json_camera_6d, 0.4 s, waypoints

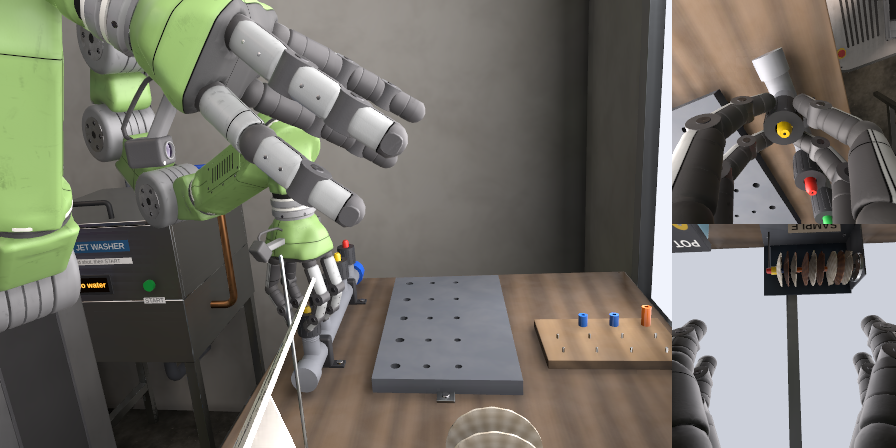R 24 -45 315, 86 52 -3, 20 -27 94, 126, tips 18 -74 147, 18 74 147, -18 74 147, -18 -74 147. L -41 130 793, 10 96 26, -82 -6 56, 14, tips 18 15 147, 18 -15 147, -18 -15 147, -18 15 147. Base. Camera 409, -10 -96 -26
{"right": {"position": [0.024, -0.045, 0.315], "rotation": [-0.475, 0.812, 0.340, 0.203, -0.275, 0.940], "gripper": 0.126, "thumb": [0.018, -0.074, 0.147], "index": [0.018, 0.074, 0.147], "middle": [-0.018, 0.074, 0.147], "ring": [-0.018, -0.074, 0.147]}, "left": {"position": [-0.041, 0.130, 0.793], "rotation": [-0.559, 0.275, -0.783, -0.823, -0.064, 0.565], "gripper": 0.014, "thumb": [0.018, 0.015, 0.147], "index": [0.018, -0.015, 0.147], "middle": [-0.018, -0.015, 0.147], "ring": [-0.018, 0.015, 0.147]}, "base": [0.000, 0.000, 0.000]}

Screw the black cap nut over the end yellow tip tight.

{"right": {"position": [0.024, -0.045, 0.315], "rotation": [-0.484, 0.806, 0.342, 0.204, -0.276, 0.939], "gripper": 0.126, "thumb": [0.018, -0.074, 0.147], "index": [0.018, 0.074, 0.147], "middle": [-0.018, 0.074, 0.147], "ring": [-0.018, -0.074, 0.147]}, "left": {"position": [-0.041, 0.130, 0.794], "rotation": [-0.959, 0.167, -0.228, -0.263, -0.228, 0.938], "gripper": 0.000, "thumb": [0.018, 0.002, 0.141], "index": [0.018, 0.005, 0.138], "middle": [-0.018, 0.007, 0.137], "ring": [-0.018, -0.005, 0.138]}, "base": [0.000, 0.000, 0.000]}
